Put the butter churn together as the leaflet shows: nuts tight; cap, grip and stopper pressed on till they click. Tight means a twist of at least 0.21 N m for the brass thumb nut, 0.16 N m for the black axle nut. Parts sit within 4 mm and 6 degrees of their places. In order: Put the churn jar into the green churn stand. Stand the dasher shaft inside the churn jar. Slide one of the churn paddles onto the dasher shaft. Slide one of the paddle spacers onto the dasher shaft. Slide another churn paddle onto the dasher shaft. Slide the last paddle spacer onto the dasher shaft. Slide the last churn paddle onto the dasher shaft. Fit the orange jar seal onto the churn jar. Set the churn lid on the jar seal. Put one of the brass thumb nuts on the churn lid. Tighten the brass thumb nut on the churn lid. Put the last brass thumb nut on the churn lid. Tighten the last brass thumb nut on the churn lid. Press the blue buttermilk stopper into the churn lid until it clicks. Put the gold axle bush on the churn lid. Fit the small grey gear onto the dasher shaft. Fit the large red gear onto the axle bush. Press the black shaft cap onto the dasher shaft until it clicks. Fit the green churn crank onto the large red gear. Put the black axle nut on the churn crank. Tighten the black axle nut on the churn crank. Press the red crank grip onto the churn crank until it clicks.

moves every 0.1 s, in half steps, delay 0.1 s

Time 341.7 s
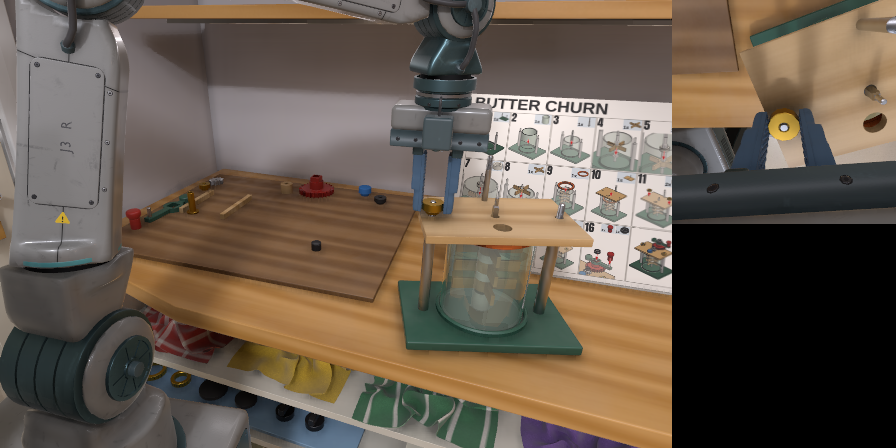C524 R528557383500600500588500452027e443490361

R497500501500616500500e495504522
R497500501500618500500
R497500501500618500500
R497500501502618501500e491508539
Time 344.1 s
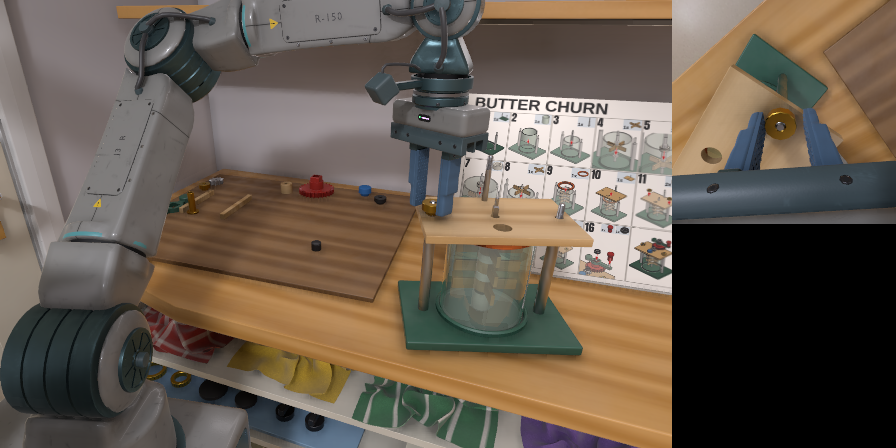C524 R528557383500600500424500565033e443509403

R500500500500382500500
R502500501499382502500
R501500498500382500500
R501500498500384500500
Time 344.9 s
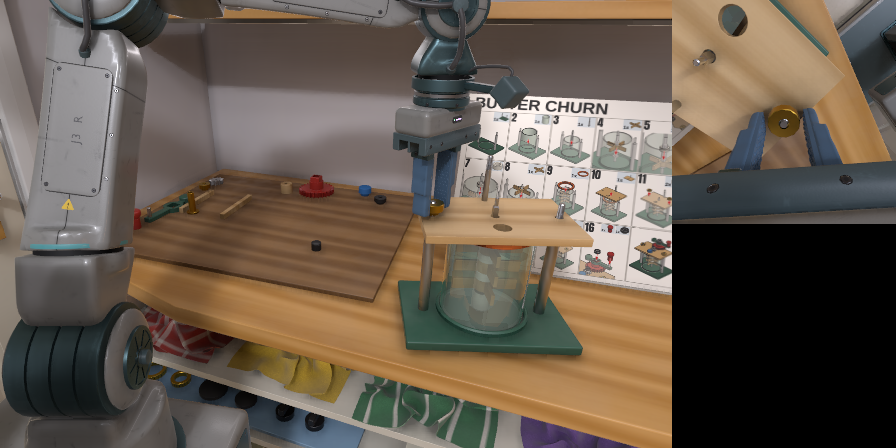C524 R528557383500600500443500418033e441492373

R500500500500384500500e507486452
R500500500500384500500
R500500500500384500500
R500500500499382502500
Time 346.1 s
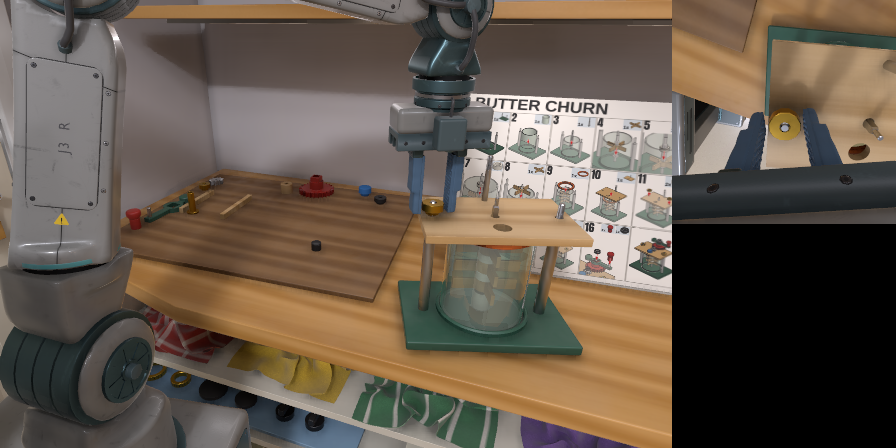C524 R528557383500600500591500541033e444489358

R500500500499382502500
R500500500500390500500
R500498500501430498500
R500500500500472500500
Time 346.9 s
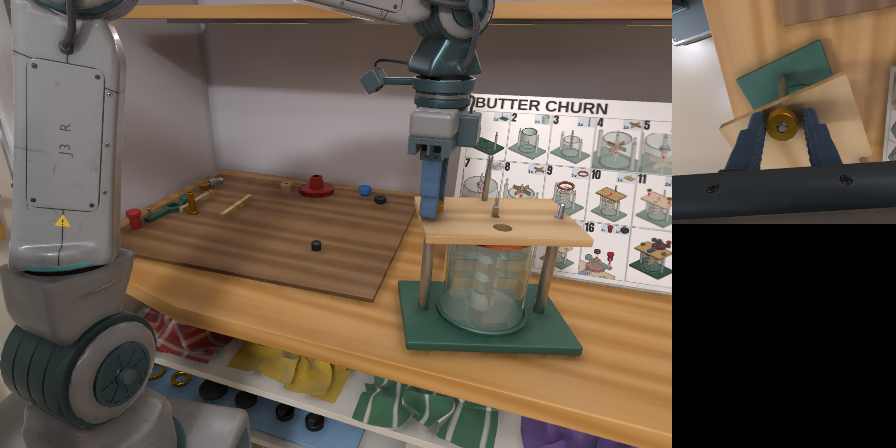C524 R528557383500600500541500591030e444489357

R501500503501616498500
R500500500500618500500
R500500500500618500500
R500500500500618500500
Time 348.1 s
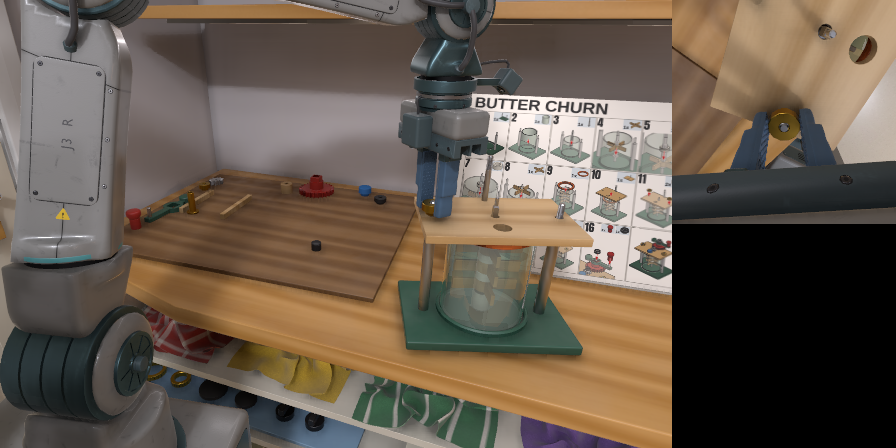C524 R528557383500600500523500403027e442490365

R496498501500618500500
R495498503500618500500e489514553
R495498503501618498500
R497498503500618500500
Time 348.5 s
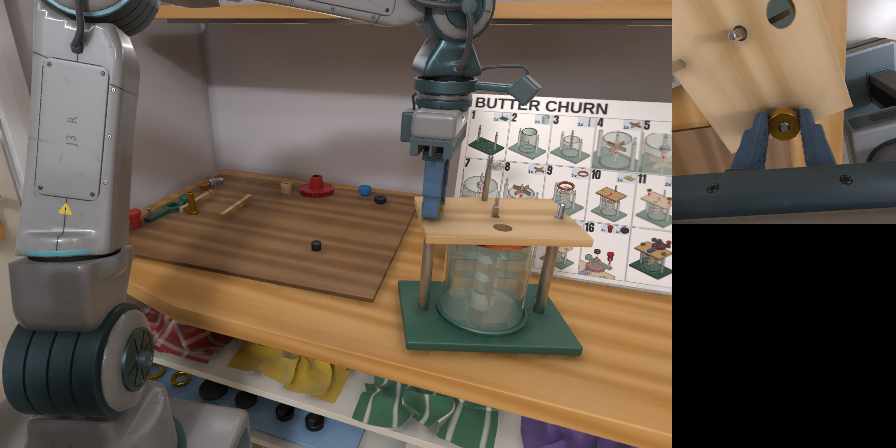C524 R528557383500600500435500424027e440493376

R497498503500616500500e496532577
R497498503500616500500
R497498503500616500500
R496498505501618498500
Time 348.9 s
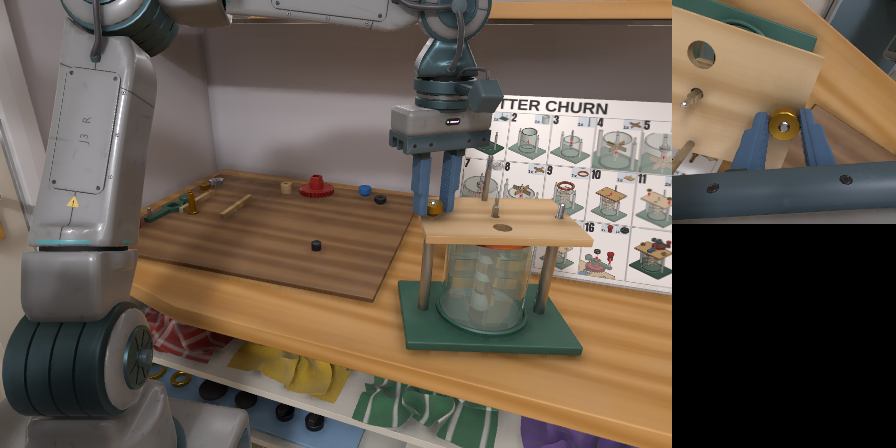C524 R528558383500600500400500497027e441500391

R496496505501618498500
R496496505501618498500
R496496505500616500500e522558568
R496496505500616500500
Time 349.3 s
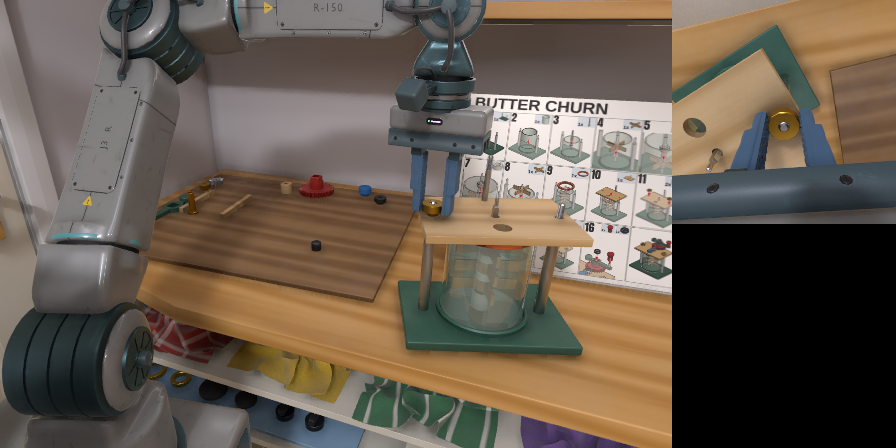C524 R528558383500600500424500565027e444510405

R496496505500618500500
R496496505501602498514
R497496503500524500506
R497498501500440500500
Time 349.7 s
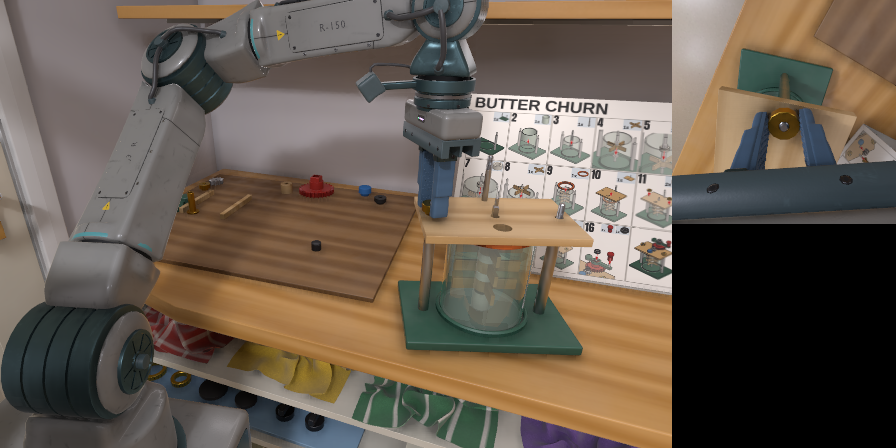C524 R528557384500600500483500598037e447519413

R501500496499392502500e477452455
R500500500500382500500
R502500501500382500500
R501500498500382500500
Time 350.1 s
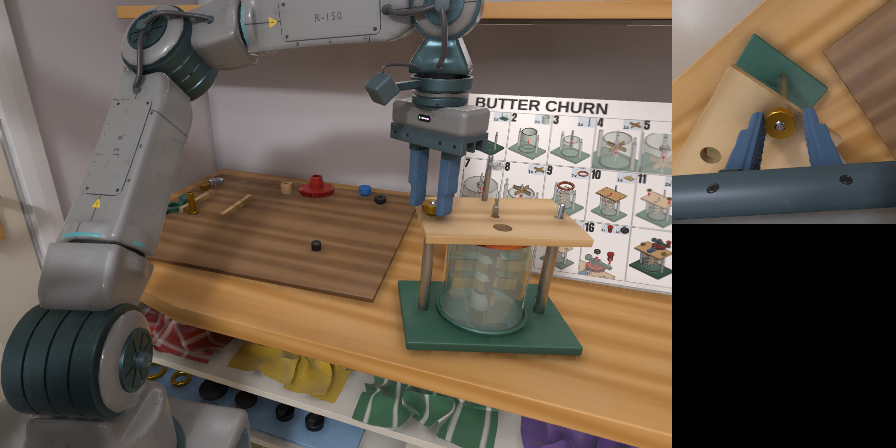C524 R528557383500600500424500565033e442508402

R500500500500382500500e486452434
R500500500499384502500
R500500500499384502500
R502500501500382500500
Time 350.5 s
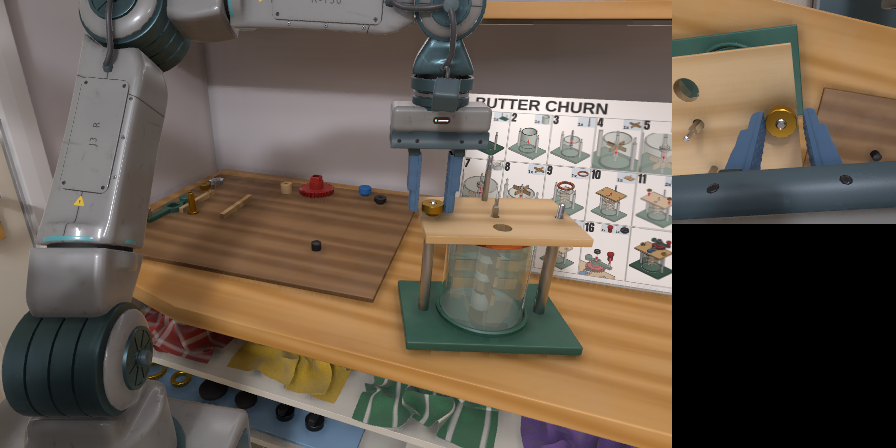C524 R528557383500600500401500488033e440499388

R501500498500382500500
R501500498500384500500
R500500500500384500500e507478439
R500500500500384500500
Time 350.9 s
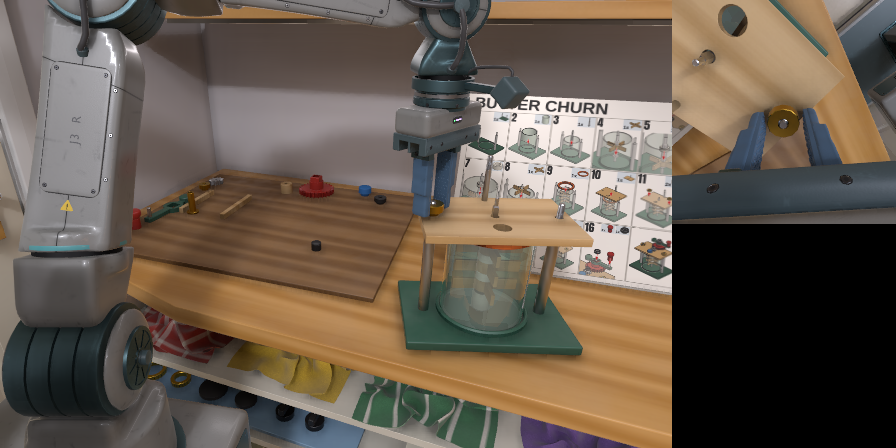C524 R528557383500600500443500418033e441492372

R502500501499384502500
R501500498499382502500
R500500500500382500500
R499500502500382500500
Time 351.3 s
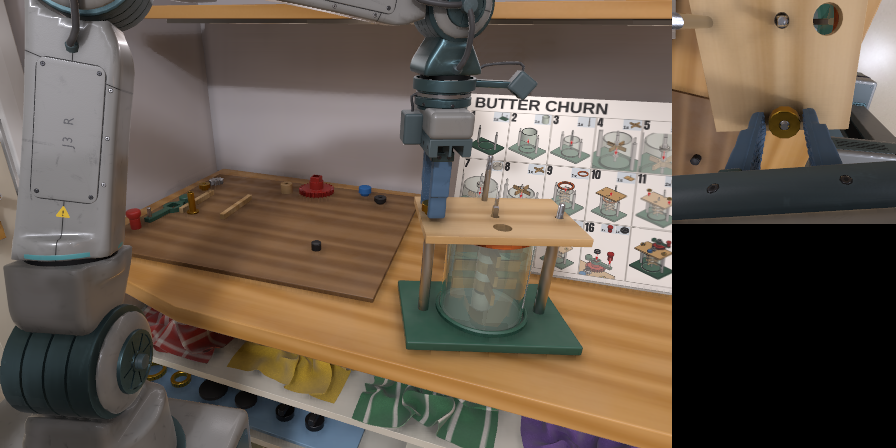C524 R528557383500600500523500403033e443490363

R500500500500384500500
R502500501499384502500
R500500500499384502500
R500500500500382500500
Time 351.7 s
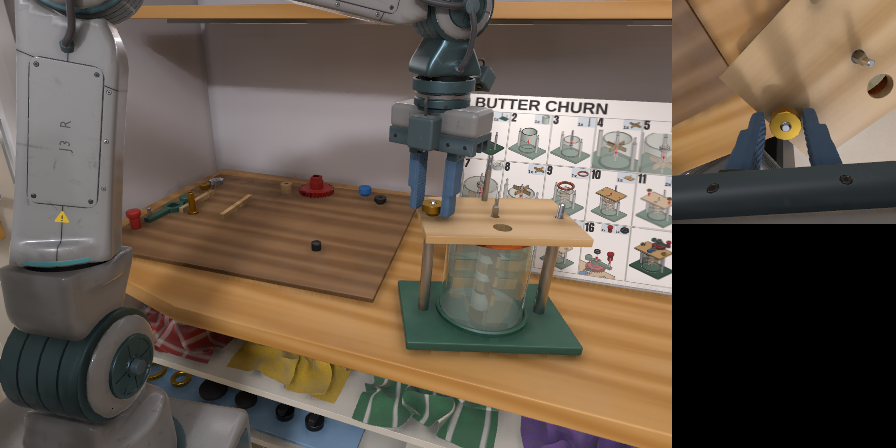C524 R528557383500600500587500451033e444489360

R500500500500382500500
R501500498500382500500
R500500500500384500500
R500500500500384500500
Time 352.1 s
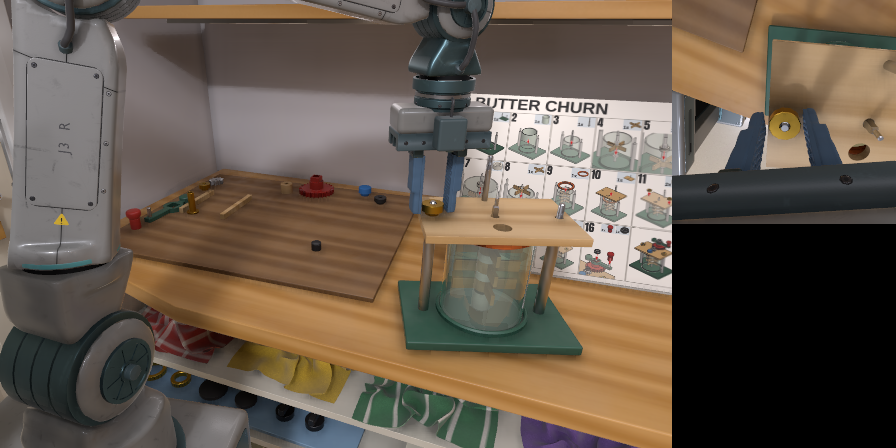C524 R528557383500600500591500542033e444489358

R500498500500382500500
R499500502500390500500
R500500500500428500500
hold
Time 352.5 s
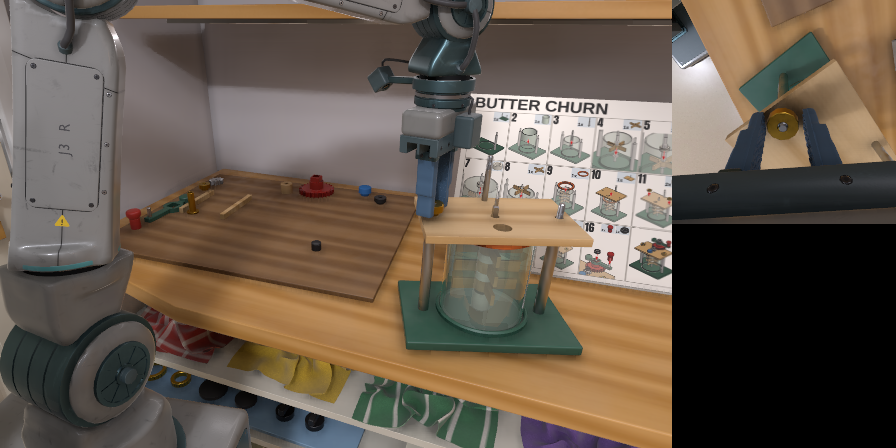C524 R528557383500600500541500591033e444489356

hold
hold
R500500500500546500482e497500510
R500500500500592500500
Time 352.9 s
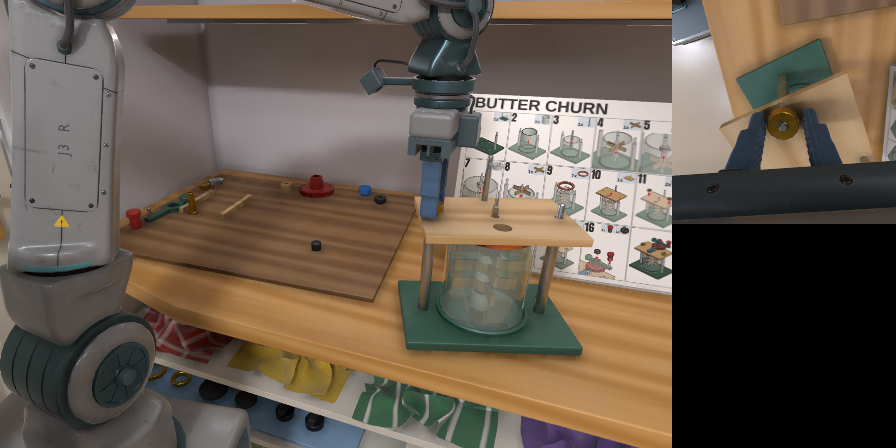C524 R528557383500600500541500591033e444489357

R499502502500616500500
R499500502500618500500
R499500502500618500500
R499500502500618500500
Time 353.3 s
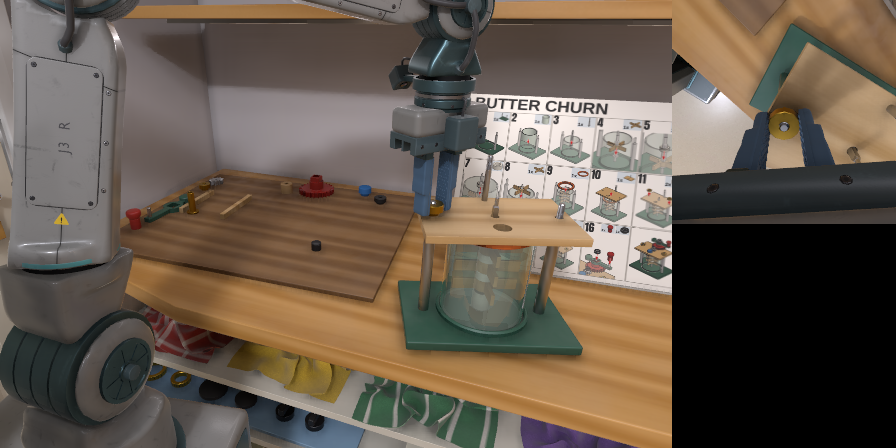C524 R528557383500600500597500523025e444489359

R499500502500618500500
R499500502501618498500e496502513
R497500501501618498500
R497500501501618498500
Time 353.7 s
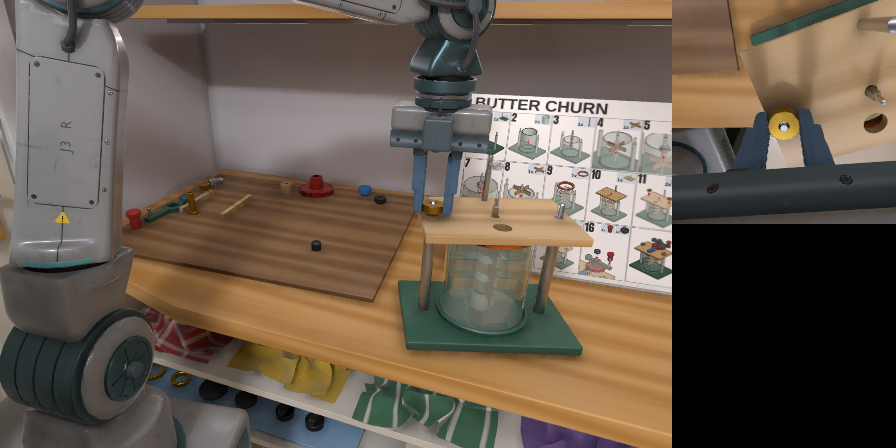C524 R528557383500600500588500452025e443489361

R497500501500616500500
R497500501500616500500e494504523
R497500501500618500500
R497500501500618500500
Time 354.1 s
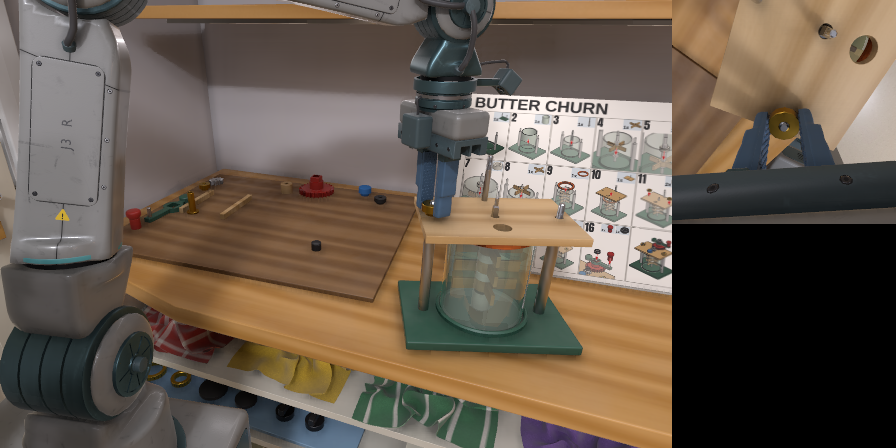C524 R528557383500600500513500401025e442490365

R497500501500618500500e491510539
R497500501500618500500
R497500503501618498500
R497498503501616498500e491522566
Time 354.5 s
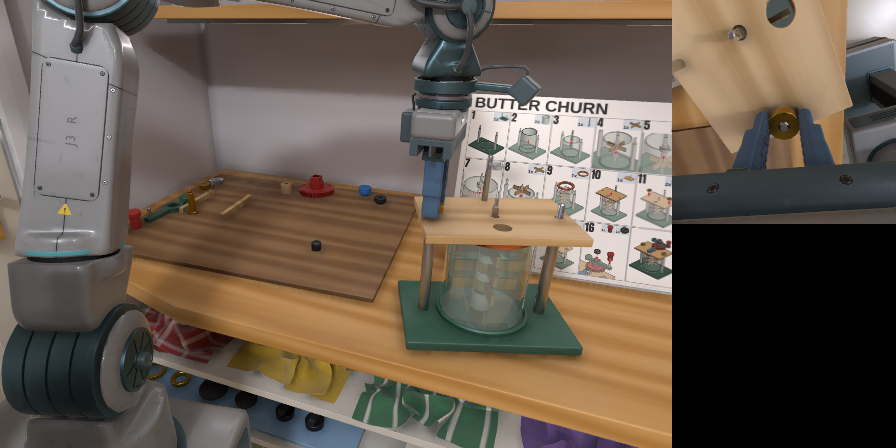C524 R528557383500600500443500418025e441493374

R497498503500616500500
R497498503500618500500
R497498503500618500500
R497498503500618500500
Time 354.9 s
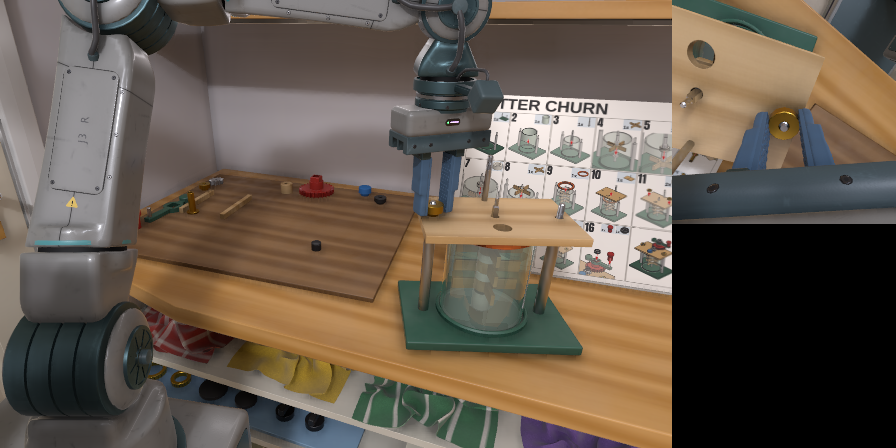C524 R528558383500600500401500487025e440499390

R497498503501616498500
R497496503501616498500
R497496503500618500500
R497496503500618500500e524562567
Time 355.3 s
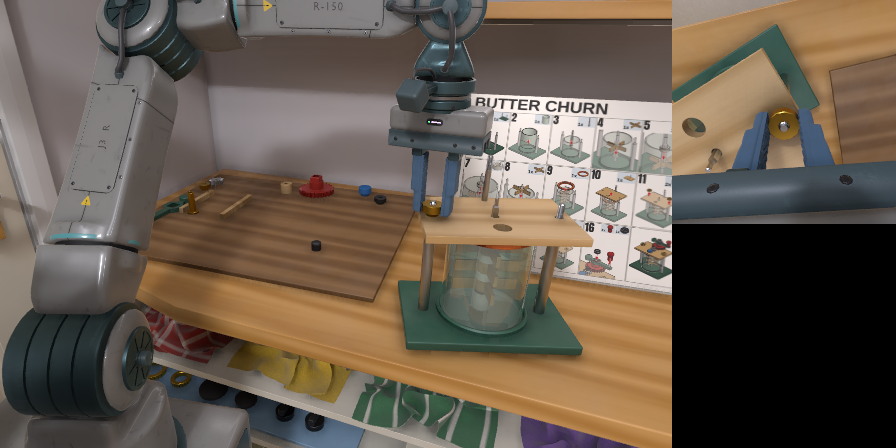C524 R528558383500600500424500564025e443509403

R497496503500618500500
R496496505500602500515
R497496503498524499508
R497496501498440499500
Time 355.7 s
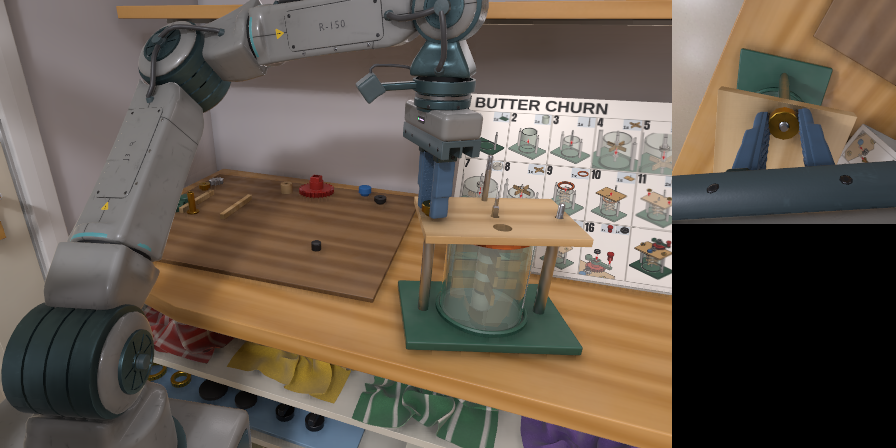C524 R528558383500600500487500599038e447518412

R501500498500394500500
R501502498499384502500e478448446
R500500500499384502500
R500500500500384500500
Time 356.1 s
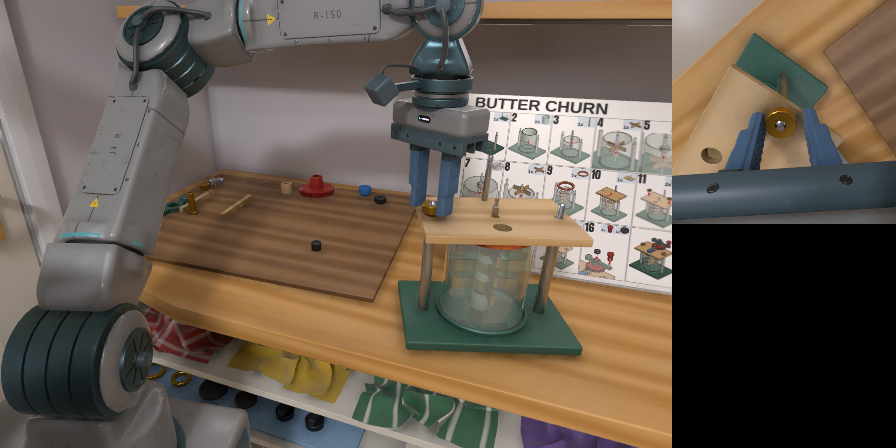C524 R528557383500600500425500566034e442507401

R500500500500384500500
R500500500500384500500
R502500501500384500500e496460429
R503500499500384500500
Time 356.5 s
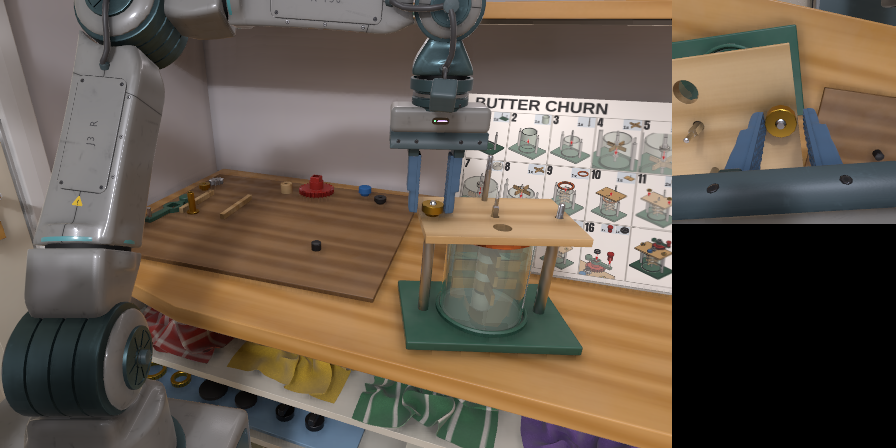C524 R528557384500600500401500489033e440498386

R500500500499384502500
R501500498499384502500
R501500498500384500500
R500500500500384500500e507484447
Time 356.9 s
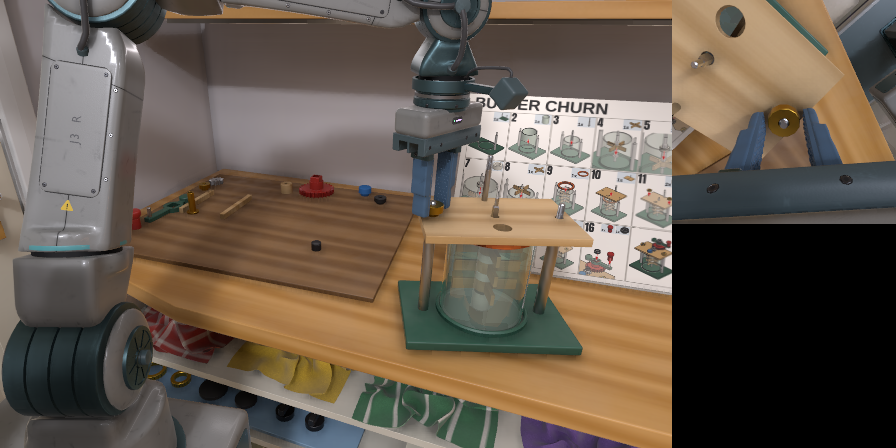C524 R528557383500600500450500414033e441492371

R500500500500386500500
R499500502499386502500
R500500500499384502500
R502500501500384500500
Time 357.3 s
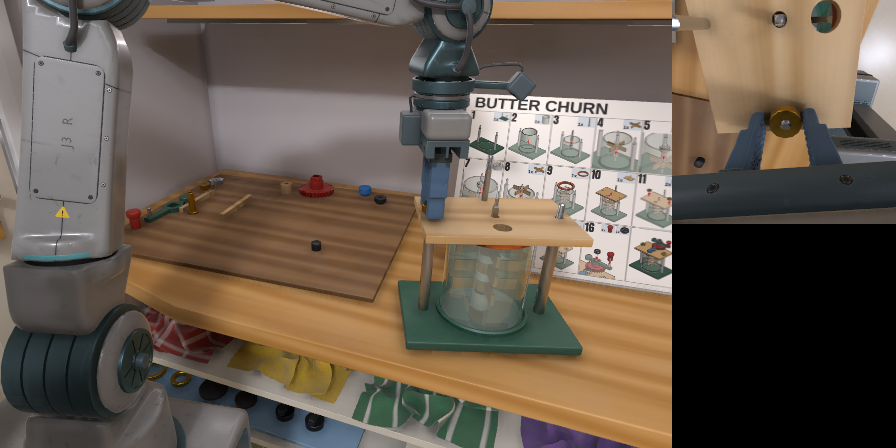C524 R528557383500600500529500404033e443490364

R500500500500384500500
R500500500500384500500
R500500500500384500500
R500500500499384502500
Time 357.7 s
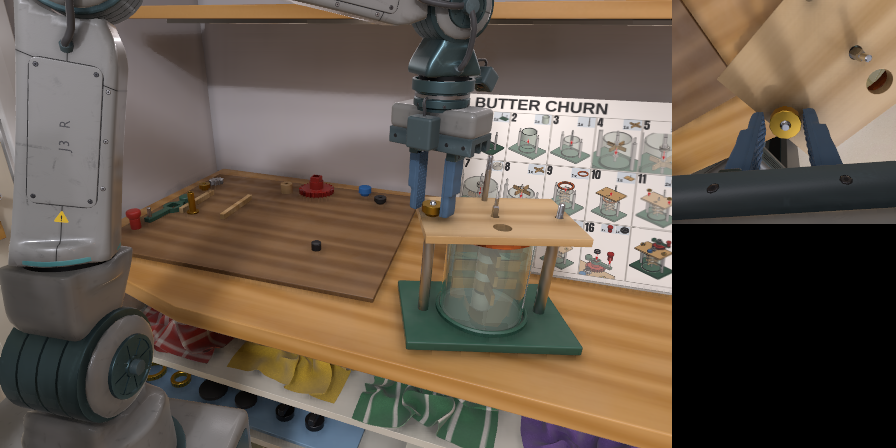C524 R528557383500600500590500457033e444489360

R500500500499384502500
R500500500500400500482
R500500500500476500500
R499498497500560500500e497500510
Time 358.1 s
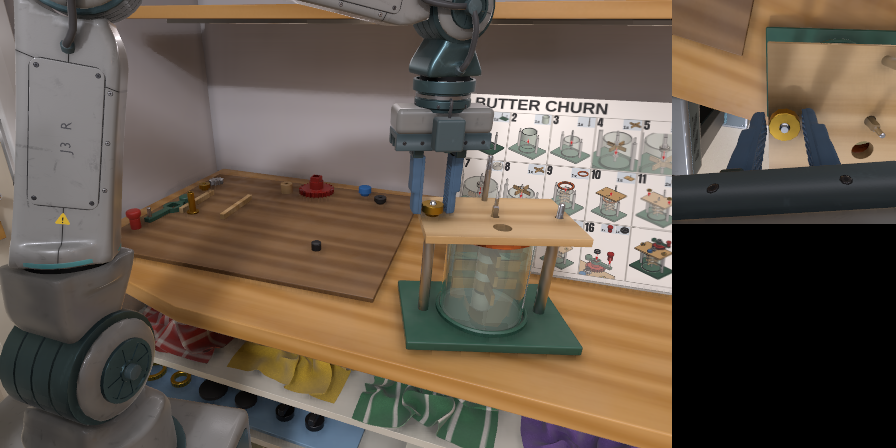C524 R528557383500600500599500514027e444489358

R499498497500606500500
R498498499501616498500
R498498499498620499500
R498498499500620500500
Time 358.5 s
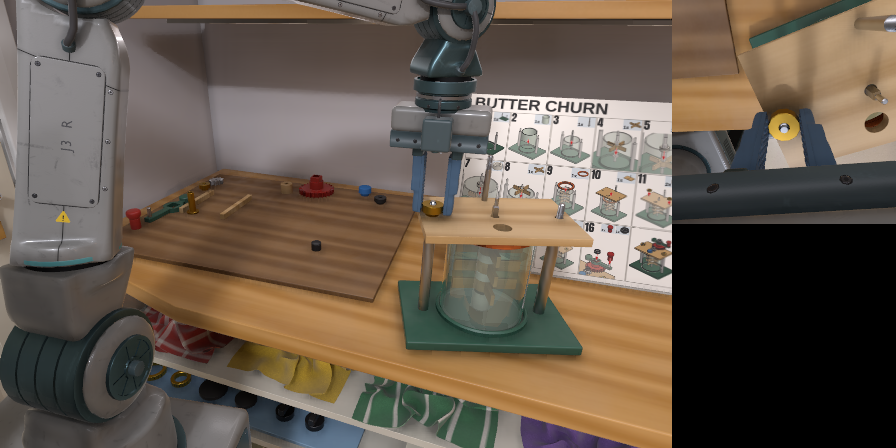C524 R528558383500600500586500449027e444489361

R496498499500618500500e494504519
R496498499500618500500
R496498501500618500500
R496498501500618500500
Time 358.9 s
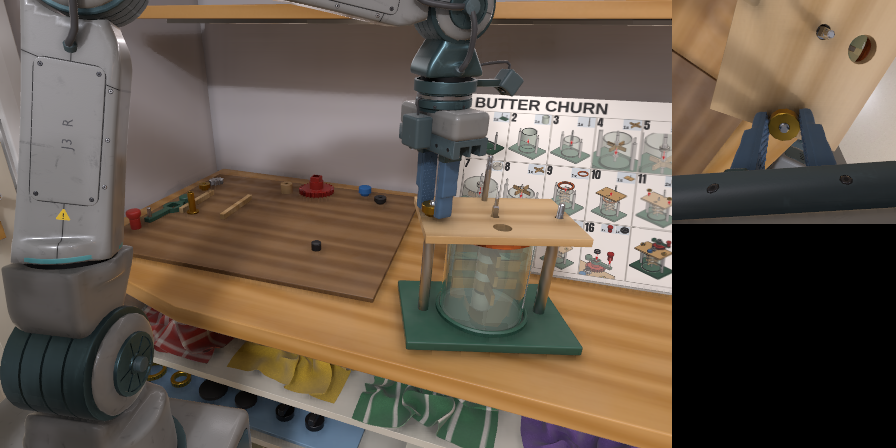C524 R529558383500600500511500401027e442490365

R496498501500618500500e491508539
R495498503500620500500
R495498503500620500500
R495498503500618500500e491524566
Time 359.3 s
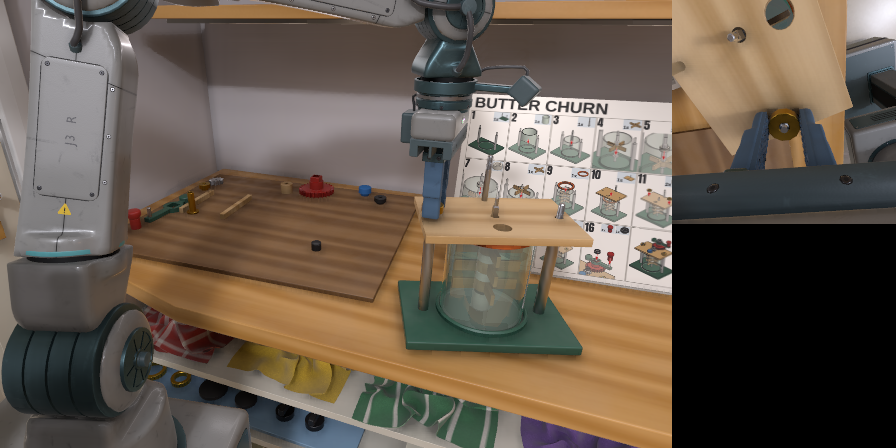C524 R529558383500600500442500418027e441492374

R494498504500618500500
R496496505500610500500
R496496505501572498500
R496496505501530498500
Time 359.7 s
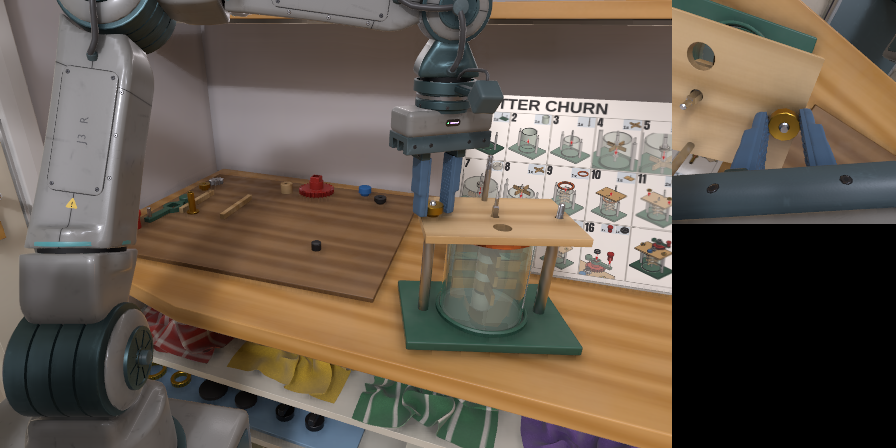C524 R528558383500600500402500482027e440498386

hold
R496496505502502501500
hold
R496496505502506501500
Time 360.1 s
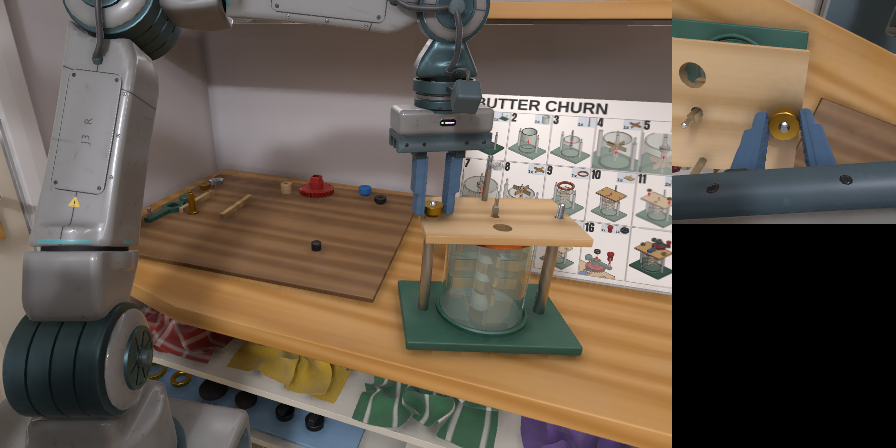C524 R528558383500600499401500488027e440498387

R496496505502534501500
R496496505502558501500
R496496505502548501500
hold
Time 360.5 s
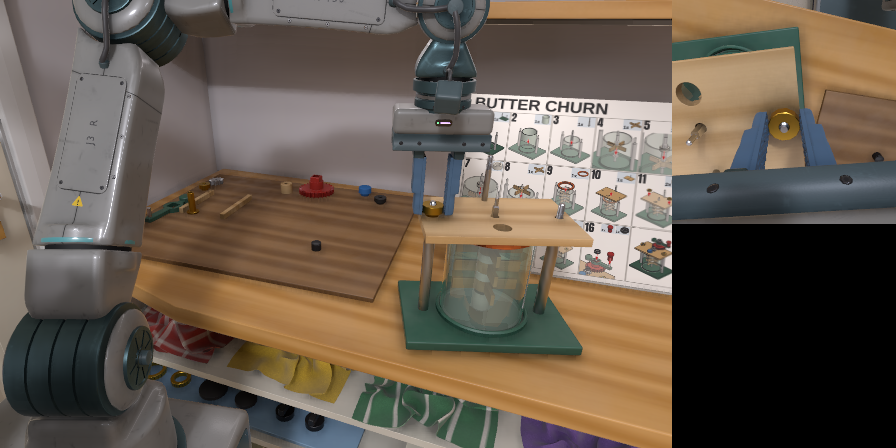C524 R528558383500600500401500517027e441501392

hold
hold
R498496506500534500500
R496496505501562498500
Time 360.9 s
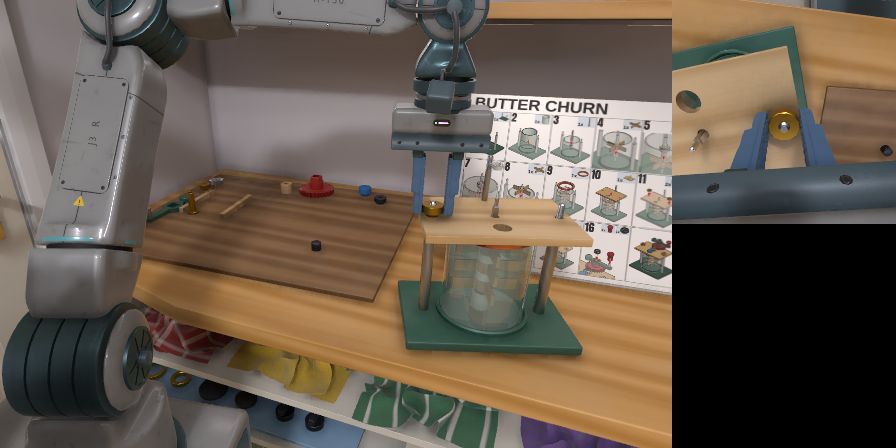C524 R528558383500600500403500524027e441502393

R498496506501552498500
hold
R498496506
hold
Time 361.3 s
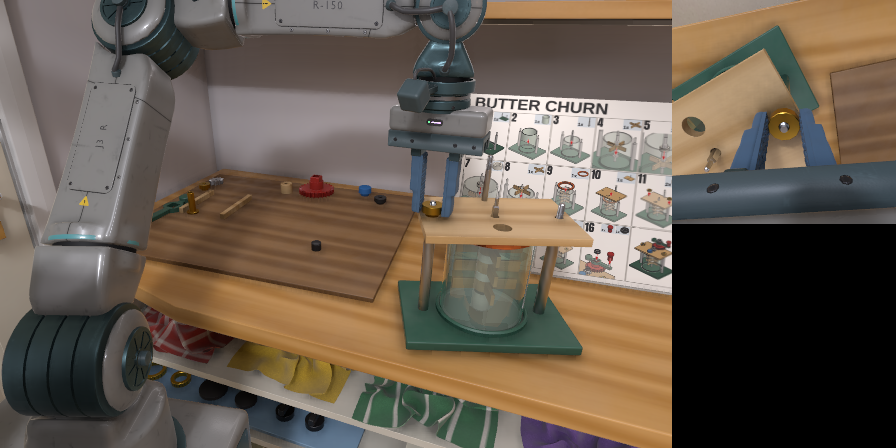C524 R528558383500600500411500545027e441504397

R498496506502506501500
R498496506502534501500
R498496506501560498500e508530539
R498496506501548498500
hold
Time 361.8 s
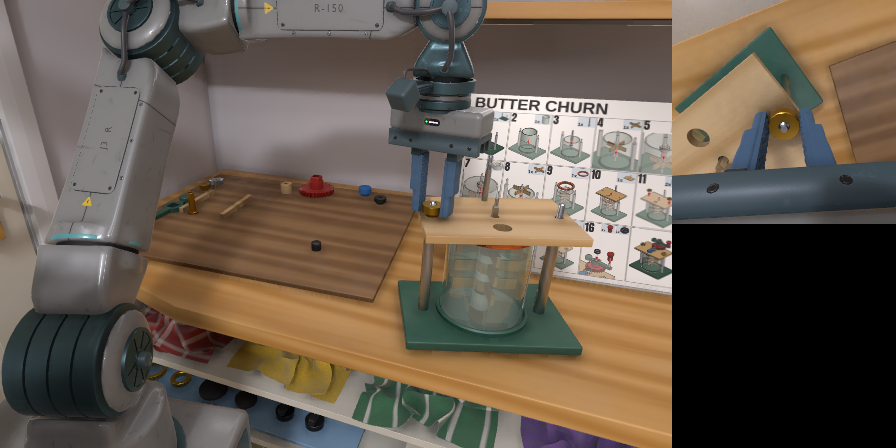C524 R528558383500600500425500567027e443508402

hold
R497496503500502500500
R497496503500496500514
R497496503500456500506
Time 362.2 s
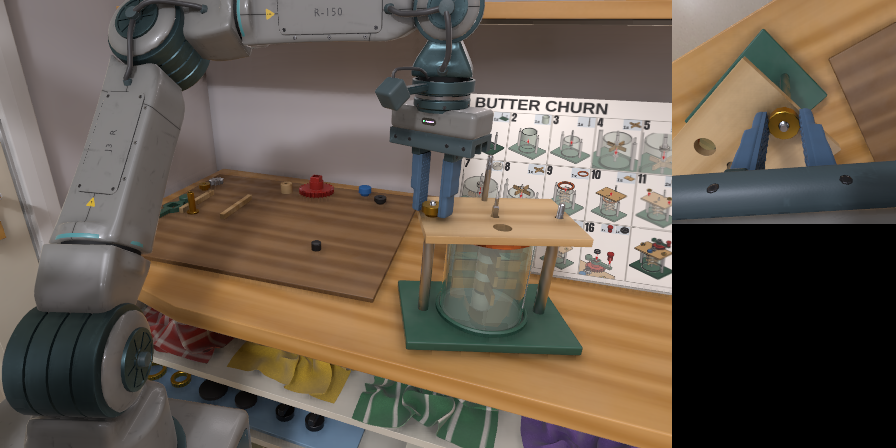C524 R528558383500600500425500566041e443508402

R497496501500412500500
R501498498502388501500
R502500501499384502500
R502500501500384500500e497460432
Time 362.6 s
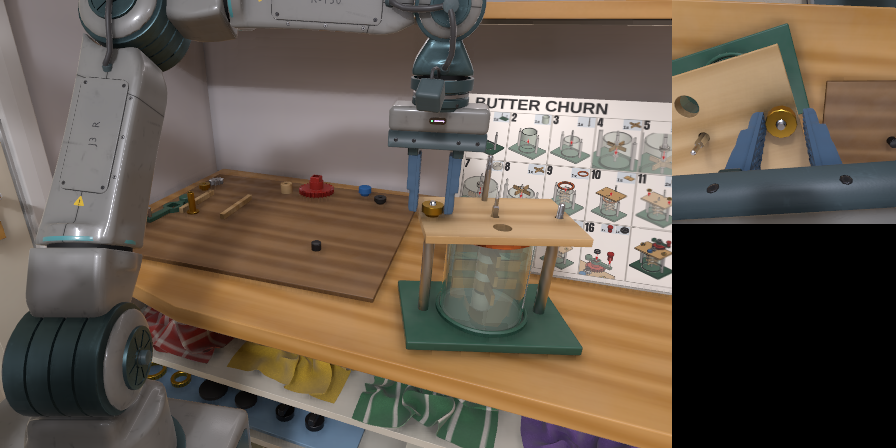C524 R528557383500600500400500504033e440499389

R500500500500384500500
R500500500500384500500
R500500500500384500500
R502500501500384500500
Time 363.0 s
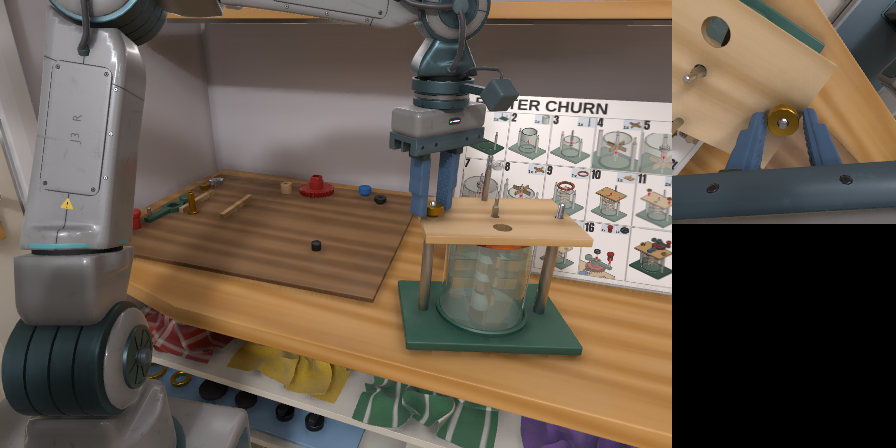C524 R528557383500600500437500422033e440493374

R500500500499382502500
R500500500499382502500
R500500500500384500500e506494468
R500500500500384500500
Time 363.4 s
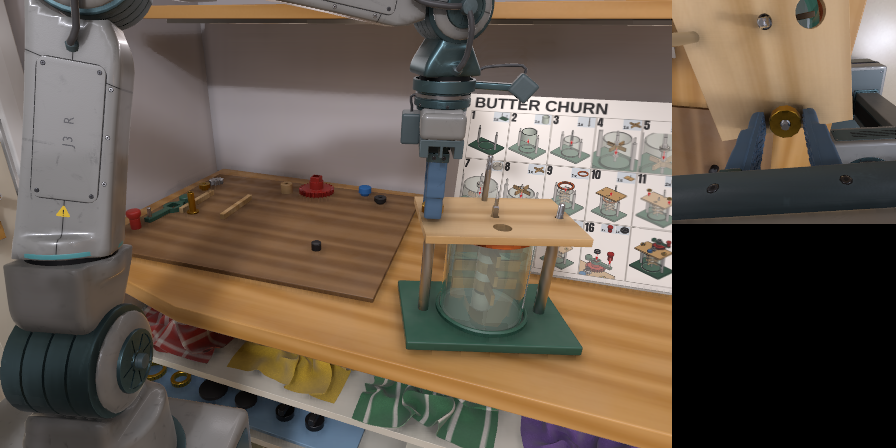C524 R528557383500600500505500400033e442490365

R500500500500398500482
R500500500500468500500
R499500502500546500500
R499498502500590500500
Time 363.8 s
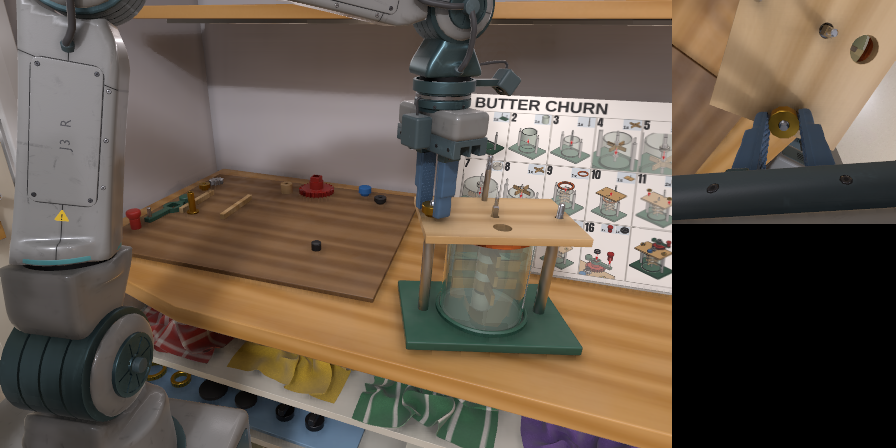C524 R528557383500600500531500405025e443490363

R499498502500600500500e493506527
R499498502500600500500
R499500502500594500500
R499500502500562500500
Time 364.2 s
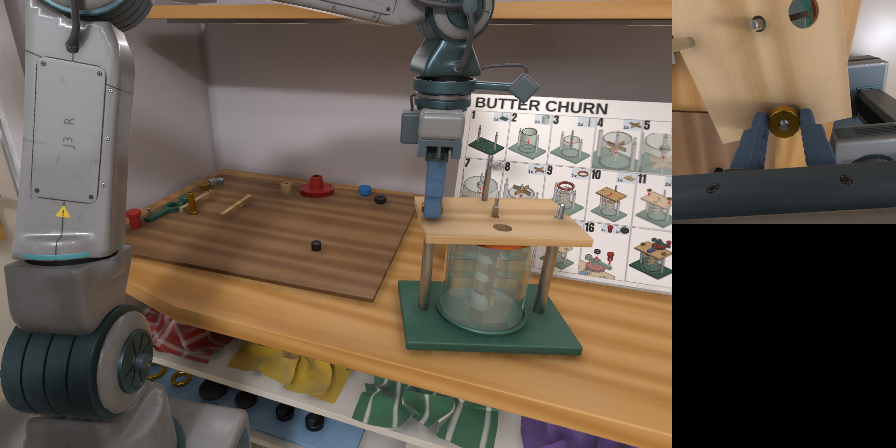C524 R528557383500600500465500406028e442491368

R499500502500526500500
hold
hold
R499500502501546498500e494506523
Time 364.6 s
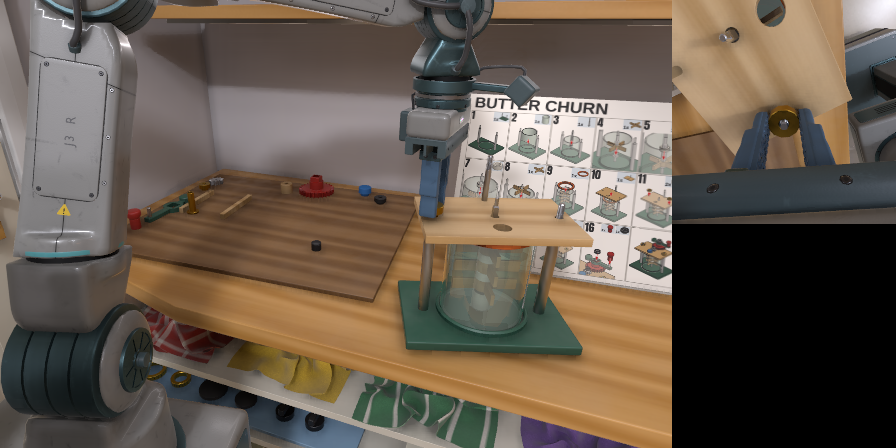C524 R528557383500600500452500412026e442491370

R499500502501590498500
R499500502500612500500
R500500500500610500500
R501500498500572500500
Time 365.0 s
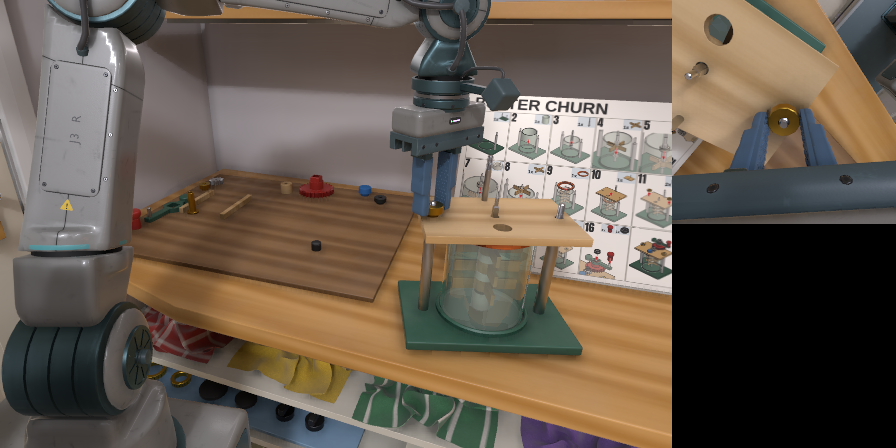C524 R528557383500600500405500468027e440495380

R498500499500530500500
hold
hold
R498500499500544500500
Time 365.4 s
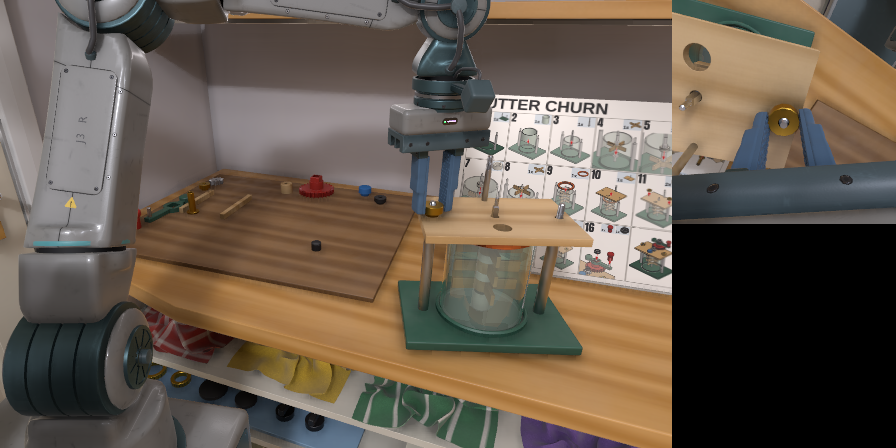C524 R528557384500600500404500473026e440496383

R498500499500590500500e502534566
R496500499500612500500
R496500499500610500500
R494498498500572500500
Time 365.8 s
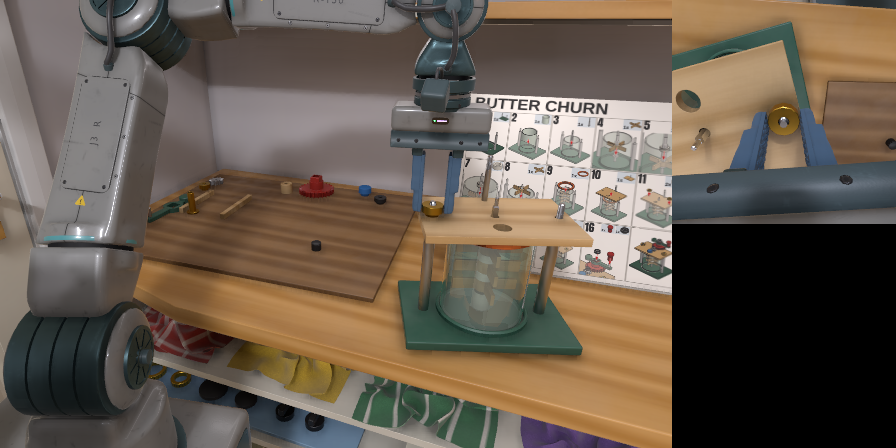C524 R528557383500600500412500547027e441503396

R496500501500530500500
hold
hold
R496500499499454502514
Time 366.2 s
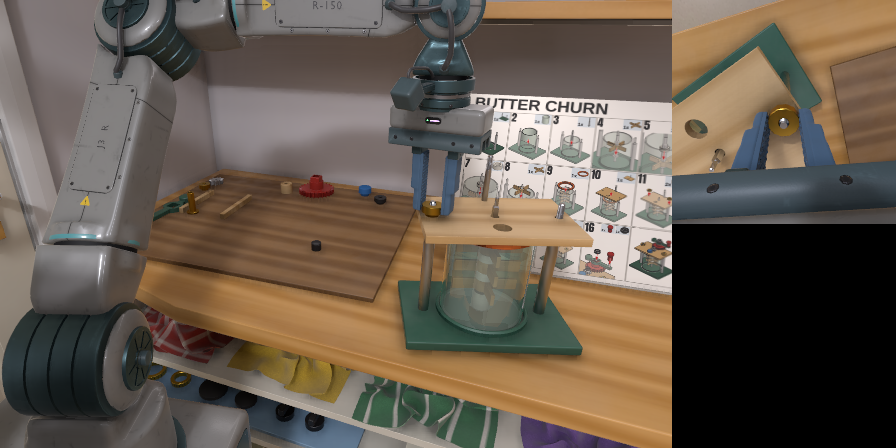C524 R529557383501600500415501552026e441505398

R496500499499406502507
R499500497499382502500
R500500500499382502500
R499500502500382500500e500466429
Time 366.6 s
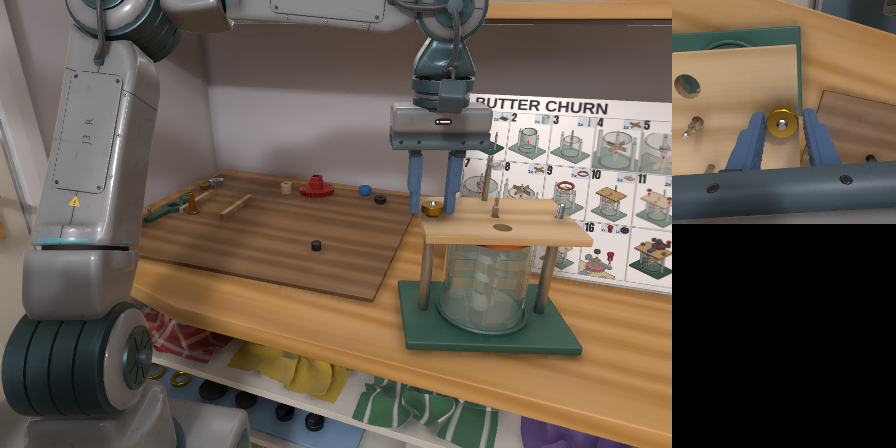C524 R528557383500600500404500472033e440497384

R500500500500384500500
R500500500500384500500
R503500499500384500500
R501500498500382500500
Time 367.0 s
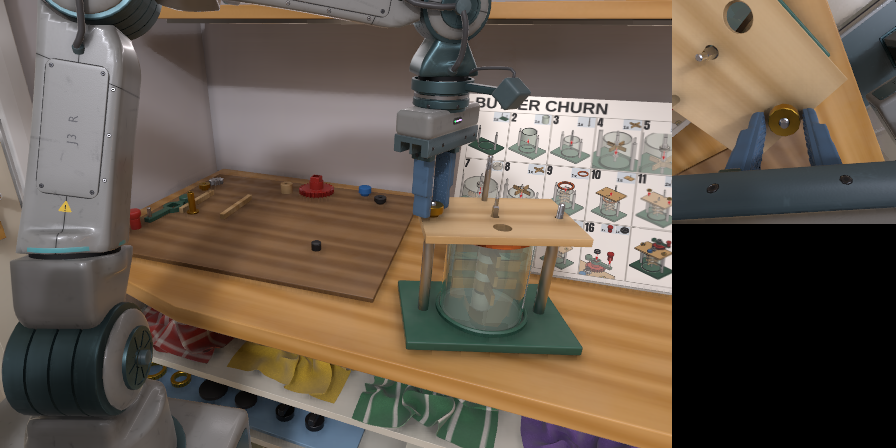C524 R528557383500600500456500410033e441491370

R500500500499384502500
R500500500499384502500
R500500500500384500500
R500500500500382500500
